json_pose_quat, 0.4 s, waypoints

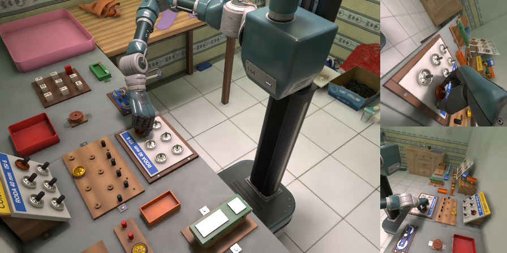R 449 -161 30, 38 5 -92, -7 100 2, 22, tips 14 20 124, 15 69 126, 6 45 63, -10 42 56, -22 42 51. Base. Camera 680 524 765, -37 -59 -71, -84 54 0
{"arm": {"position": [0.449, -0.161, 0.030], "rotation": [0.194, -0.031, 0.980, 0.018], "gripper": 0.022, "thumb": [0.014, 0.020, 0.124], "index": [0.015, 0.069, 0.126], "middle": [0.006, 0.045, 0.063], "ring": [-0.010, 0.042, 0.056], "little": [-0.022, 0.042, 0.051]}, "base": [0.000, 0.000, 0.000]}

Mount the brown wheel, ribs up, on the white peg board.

{"arm": {"position": [0.449, -0.162, 0.031], "gripper": 0.027, "thumb": [0.014, 0.017, 0.125], "index": [0.015, 0.073, 0.126], "middle": [0.006, 0.044, 0.062], "ring": [-0.011, 0.043, 0.056], "little": [-0.021, 0.041, 0.052]}}
